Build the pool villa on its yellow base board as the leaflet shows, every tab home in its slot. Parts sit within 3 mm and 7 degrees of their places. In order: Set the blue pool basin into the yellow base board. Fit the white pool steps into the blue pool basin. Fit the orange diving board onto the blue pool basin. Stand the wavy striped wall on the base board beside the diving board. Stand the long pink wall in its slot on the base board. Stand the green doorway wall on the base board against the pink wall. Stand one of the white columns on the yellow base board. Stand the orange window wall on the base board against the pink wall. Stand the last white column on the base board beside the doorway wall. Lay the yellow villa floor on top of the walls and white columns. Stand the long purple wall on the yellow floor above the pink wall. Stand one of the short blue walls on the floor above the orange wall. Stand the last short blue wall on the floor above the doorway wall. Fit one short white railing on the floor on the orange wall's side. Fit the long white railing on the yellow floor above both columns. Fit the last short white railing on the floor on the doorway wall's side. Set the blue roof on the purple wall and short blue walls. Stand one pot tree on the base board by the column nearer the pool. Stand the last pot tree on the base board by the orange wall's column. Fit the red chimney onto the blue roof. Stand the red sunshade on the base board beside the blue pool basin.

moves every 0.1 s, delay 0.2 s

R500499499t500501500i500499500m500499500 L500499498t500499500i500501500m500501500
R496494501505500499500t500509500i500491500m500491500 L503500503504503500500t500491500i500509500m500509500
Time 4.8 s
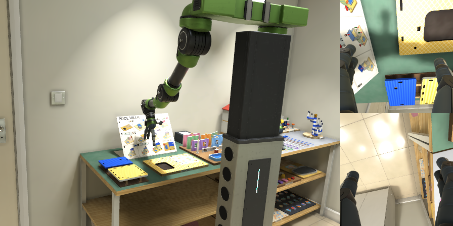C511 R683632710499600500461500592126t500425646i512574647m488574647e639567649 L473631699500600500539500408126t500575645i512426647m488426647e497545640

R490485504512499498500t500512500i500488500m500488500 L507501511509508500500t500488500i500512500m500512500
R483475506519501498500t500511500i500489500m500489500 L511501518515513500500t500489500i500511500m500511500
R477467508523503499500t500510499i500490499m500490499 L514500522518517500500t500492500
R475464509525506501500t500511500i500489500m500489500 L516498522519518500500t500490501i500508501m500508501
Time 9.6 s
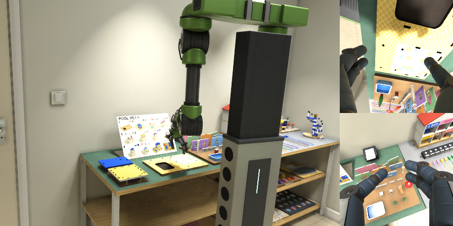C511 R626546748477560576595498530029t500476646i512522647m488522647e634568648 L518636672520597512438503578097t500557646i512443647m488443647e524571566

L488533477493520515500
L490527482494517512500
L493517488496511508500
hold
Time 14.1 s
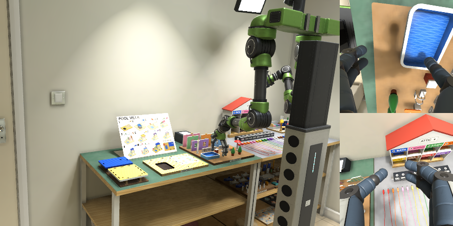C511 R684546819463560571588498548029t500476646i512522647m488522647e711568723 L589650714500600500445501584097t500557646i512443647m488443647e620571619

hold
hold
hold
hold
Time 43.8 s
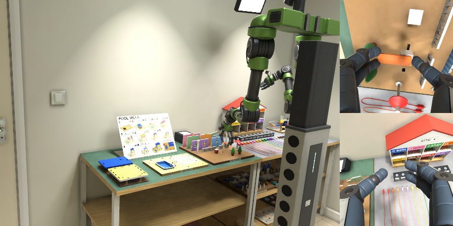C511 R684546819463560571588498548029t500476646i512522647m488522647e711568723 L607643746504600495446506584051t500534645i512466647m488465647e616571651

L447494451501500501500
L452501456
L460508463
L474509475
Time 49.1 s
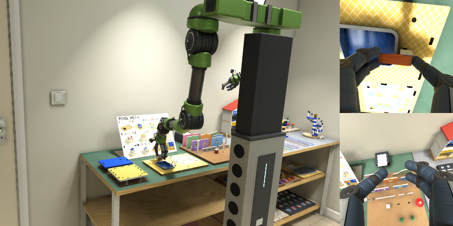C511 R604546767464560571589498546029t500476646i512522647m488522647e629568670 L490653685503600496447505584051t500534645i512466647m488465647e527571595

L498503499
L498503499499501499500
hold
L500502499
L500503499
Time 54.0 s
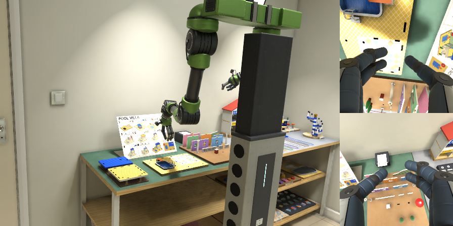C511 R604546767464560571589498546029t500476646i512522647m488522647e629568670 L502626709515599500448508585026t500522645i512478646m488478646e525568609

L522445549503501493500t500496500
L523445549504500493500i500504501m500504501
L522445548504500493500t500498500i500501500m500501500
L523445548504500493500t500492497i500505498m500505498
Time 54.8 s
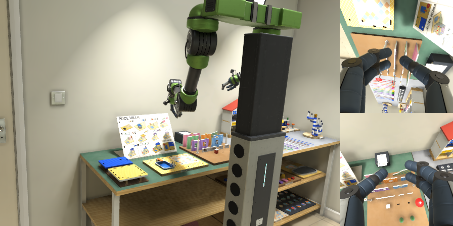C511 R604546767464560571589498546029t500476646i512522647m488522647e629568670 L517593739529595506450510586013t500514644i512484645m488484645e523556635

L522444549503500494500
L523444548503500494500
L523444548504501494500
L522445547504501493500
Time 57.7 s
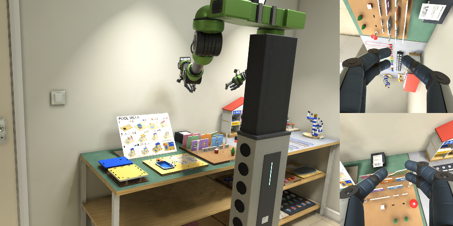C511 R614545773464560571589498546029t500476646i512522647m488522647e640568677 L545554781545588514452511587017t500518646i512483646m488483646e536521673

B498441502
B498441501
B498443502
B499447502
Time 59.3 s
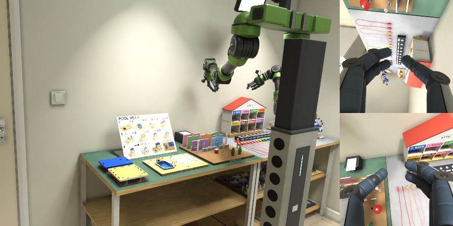C511 R660545803463560571588498547029t500476646i512522647m488522647e687568707 L590554809545588514451511587017t500518646i512483646m488483646e583521701

hold
hold
hold
hold
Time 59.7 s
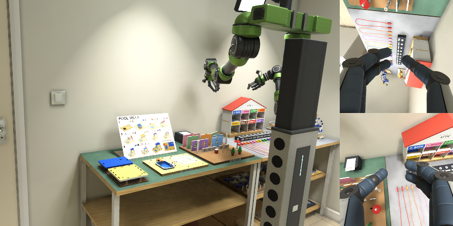C511 R661546804463560571588498547029t500476646i512522647m488522647e687568707 L592555810544589514451511587017t500518646i512483646m488483646e583521702

hold
hold
hold
R500501498 L500501498
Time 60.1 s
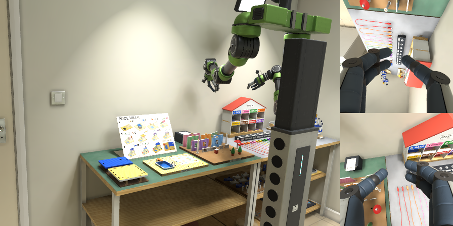C511 R660546803463560571588498547029t500476646i512522647m488522647e687568707 L591555810544588514451511587017t500518646i512483646m488483646e583521702

R499504498e500505501 L499504497e499503501
R499509498e500510501 L499509497e499508501
R499514498e500516502 L499515497e499514501
R500520498e500521502 L500520498e499519502
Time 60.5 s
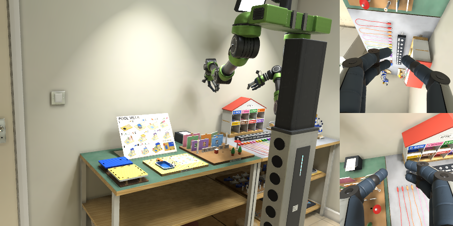C511 R661546803463560571588498547029t500476646i512522647m488522647e687568706 L592555810544589514451511587017t500518646i512483646m488483646e583521701

R500525498e500526501 L500525498e500523502
R500530498e500529500 L500530498e500526501
R500535498e499530497 L500534498e500528501
R499533498e499530498 L500533498e500528501
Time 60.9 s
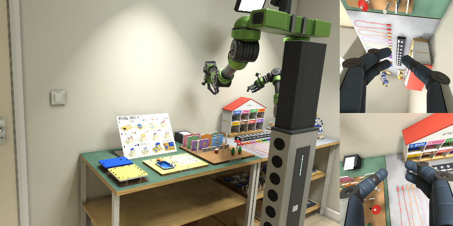C511 R661552803463560571588498547029t500476646i512522647m488522647e687574707 L591561810544588514451511587017t500518646i512483646m488483646e583527701

R499531498e500530500 L500531498e499527501
R499530498e500530501 L500530498e499527501
R500530498e500530501 L500530498e499527501
R500529499e500529502 L500528498e499527501
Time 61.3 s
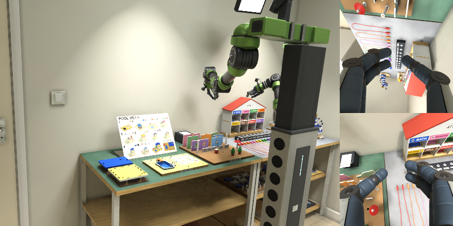C511 R660562803463560571588498547029t500476646i512522647m488522647e687583706 L591571810544588514451511587017t500518646i512483646m488483646e583536701

R500528499e500529501 L499528498e499527501
R500527498e500529502 L499527498e499526501
R500527498e500529502 L499527498e499527501
R500528498e500530502 L500528498e500527501
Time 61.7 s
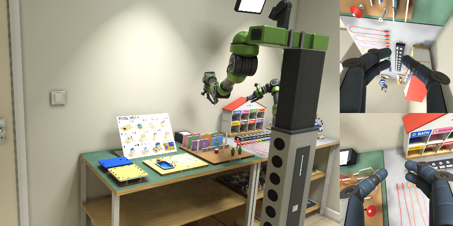C511 R660572803463560571588498547029t500476646i512522647m488522647e687592706 L591580810544588514451511587017t500518646i512483646m488483646e583545701

R500530498e500530501 L500530498e500528501
R500529498e500530501 L500529498e500528501
R500529498e500530502 L500529498e500527501
R500529499e500530501 L500529498e500528501
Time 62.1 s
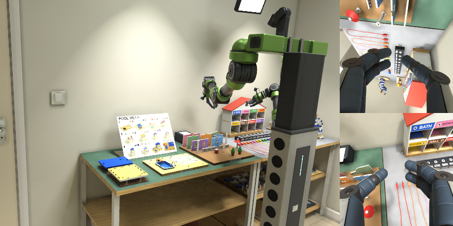C511 R661580803463560571588498547029t500476646i512522647m488522647e687601706 L591589810544588514451511587017t500518646i512483646m488483646e583554701

R500528499e500530502 L500528498e500527501
R499529499e500530501 L500529498e500528501
R499528498e500530502 L500528498e500527501
R499529498e500530501 L500529498e499528501
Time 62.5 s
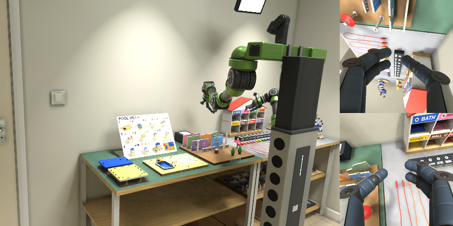C511 R661590803463560571588498547029t500476646i512522647m488522647e687610706 L591598810544588514451511587017t500518646i512483646m488483646e583563701

R500529498e500530501 L500529498e499528501
R500529498e500530501 L500529498e499528501
R500530498e500530501 L500530498e499528501
R500529499e500530501 L500529498e499528501
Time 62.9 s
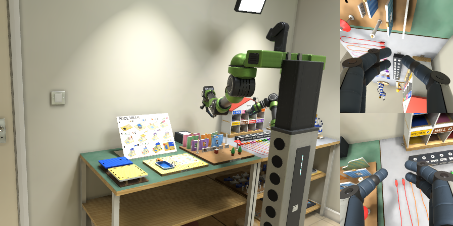C511 R660599803463560571588498547029t500476646i512522647m488522647e687619706 L591607810544588514451511587017t500518646i512483646m488483646e583572701

R500529499e500530501 L499529498e499527501
R500528499e500529502 L499528498e499527501
R500528498e500529501 L499528498e499527501
R500528498e500529501 L500528498e500527501
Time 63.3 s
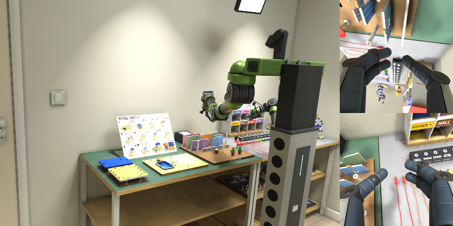C511 R660608803463560571588498547029t500476646i512522647m488522647e687628706 L591617809544588514451511587017t500518646i512483646m488483646e583581701

R500528498e500529501 L500528498e500527501
R500526499e500529503 L500526498e500526502
R499522499e500528505 L500522499e500525502
R499517499e500523505 L500517499e500520502
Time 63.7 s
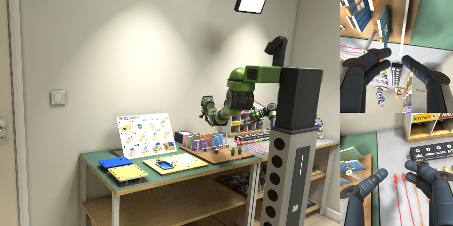C511 R661617803463560571588498547029t500476646i512522647m488522647e687637706 L591625809544588514451511587017t500518646i512483646m488483646e583590701

R499511498e500516504 L500511499e500513502
R500506498
hold
hold
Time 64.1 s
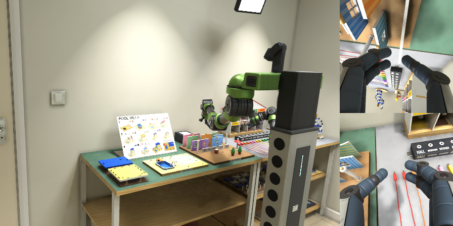C511 R660623803463560571588498547029t500476646i512522647m488522647e687645707 L591632810544588514451511587017t500518646i512483646m488483646e583598702

hold
hold
L499509500
L499517502
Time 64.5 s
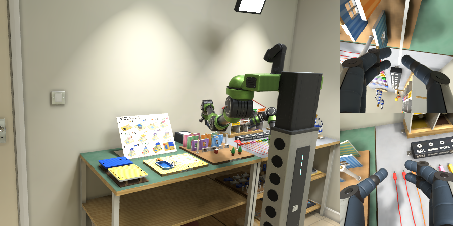C511 R661624803463560571588498547029t500476646i512522647m488522647e687646707 L591632810544588514451511587017t500518646i512483646m488483646e583598702

L499527502
L499532502
L500531501
L500527500t500496500i500504500m500504500
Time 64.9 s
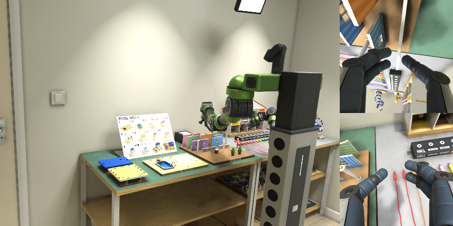C511 R661624803463560571588498547029t500476646i512522647m488522647e687646707 L591637811544588514451511587017t500518646i512483646m488483646e583598702

L500518499t500495500
L500511498t500495500i500505500m500505500
Lt500495500i500505500m500505500
L500500498t500495500i500505500m500505500
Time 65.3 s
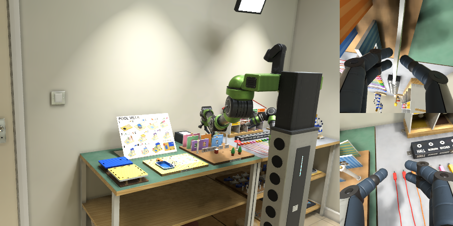C511 R661624803463560571588498547029t500476646i512522647m488522647e687646707 L591646811544588514451511587011t500514646i512486646m488486646e583599702

L500496498t500495500i500505500m500505500
L500493498t500499500i500502500m500501500
L500490498t500487494i500509496m500509496
L500488498t500475485i500519490m500519490
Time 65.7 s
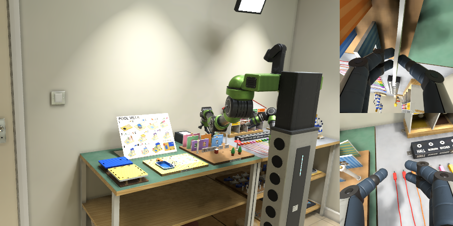C511 R661624803463560571588498547029t500476646i512522647m488522647e687646707 L591646811544588514451511587003t500511646i512490647m488490647e583599701

L500486498t500467477i500526485m500526485
L500485499t500469478
L500488499t500470479i500526485m500526485
Lt500471480
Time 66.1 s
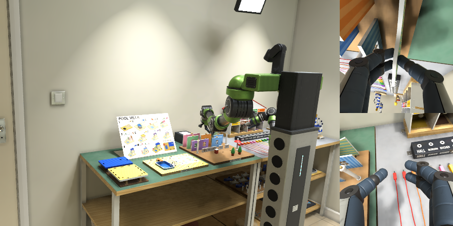C511 R661624803463560571588498547029t500476646i512522647m488522647e687646707 L591643811544588514451511587000t500507644i512491646m488491646e583599701

hold
hold
hold
L499483498
L499467497
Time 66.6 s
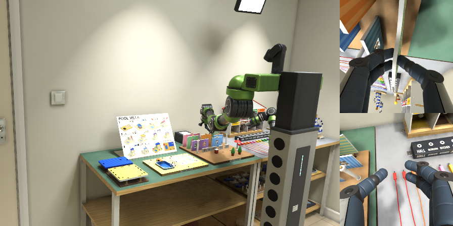C511 R661624803463560571588498547029t500476646i512522647m488522647e687646707 L591641811544588514451511587000t500507644i512491646m488491646e583598702

L496448492
L494440485
L487441472499500499500
L482449459
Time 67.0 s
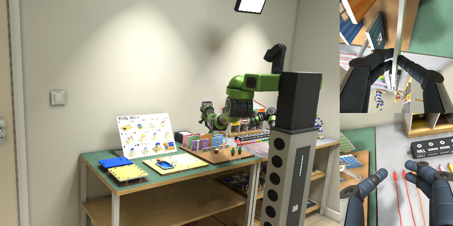C511 R661624803463560571588498547029t500476646i512522647m488522647e687646707 L591634811544588514451511587000t500507644i512491646m488491646e583597702

L476463447
L472476438499501500500
L470486433
L469492431
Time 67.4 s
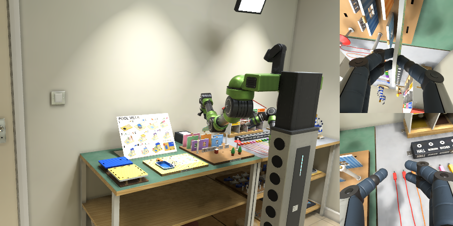C511 R661624803463560571588498547029t500476646i512522647m488522647e687646707 L586617801545588514451511586000t500507644i512491646m488491646e580601700

L469494430498501499500
L468496430
L468496430
L468496430
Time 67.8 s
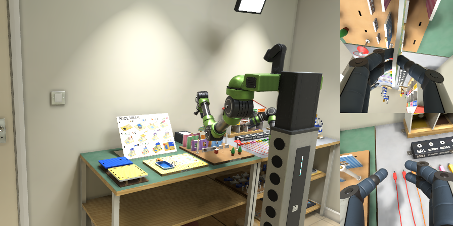C511 R660624803463560571588498547029t500476646i512522647m488522647e687646707 L576614782545588514451511586000t500507644i512491646m488491646e575613691

L468496430t500471482m500527485
L468496430
L468496430
L468497430501500500500
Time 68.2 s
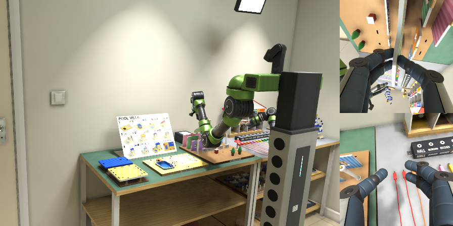C511 R660624803463560571588498547029t500476646i512522647m488522647e687646707 L566612762545588513451512587000t500507644i512491646m488491646e569622682

L469500430503500501500
L470506432505499501500
L472517438503500501500
L476530447500500500500
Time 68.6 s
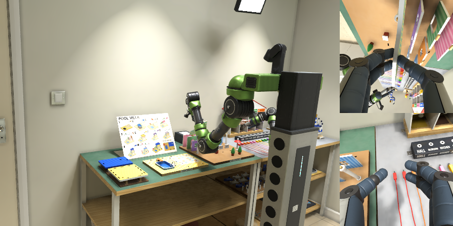C511 R660624803463560571588498547029t500476646i512522647m488522647e687646707 L556611742545588514451511587000t500508644i512491646m488491646e563628672

L483541462495502499500
L489546475493502498500
L495536487
hold
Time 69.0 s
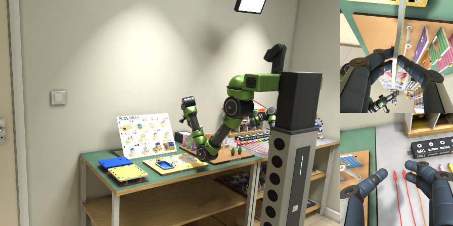C511 R660624803463560571588498547029t500476646i512522647m488522647e687646707 L547618725545588516451509587000t500508644i512491646m488491646e562636658

L499509497
hold
R500499499
hold
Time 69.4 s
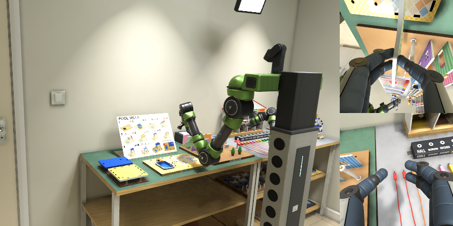C511 R660624803463560571588498547029t500476646i512522647m488522647e687646707 L546627722546588511452514587000t500508644i512491646m488491646e564639654

hold
Li500527484m500527484
hold
L501499500
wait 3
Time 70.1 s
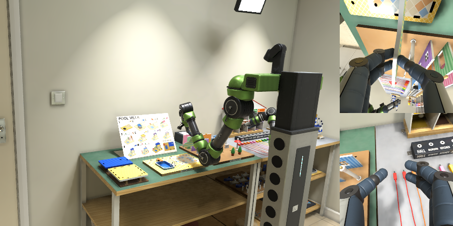C511 R660624803463560571588498547029t500476646i512522647m488522647e687646707 L546628722546588511452514587000t500508644i512491646m488491646e564639654

hold
B500503500
B500512500
B500526500
B500540500
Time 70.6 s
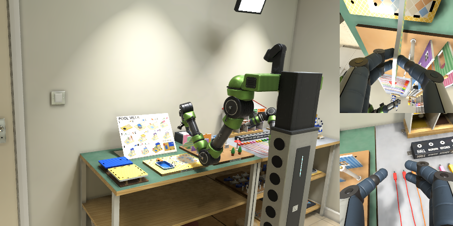C511 R660624803463560571588498547029t500476646i512522647m488522647e687646707 L546628722546588511452514587000t500508644i512491646m488491646e564639654

B500551500
B500559500
B500564499
B500566499
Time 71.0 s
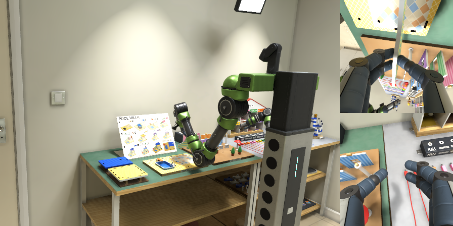C511 R648624795463560571588498547029t500476646i512522647m488522647e675646699 L534628714546588511452514587000t500508644i512491646m488491646e552639646

B500564499
B500559500
B500551500
Lt500472482 B500541500
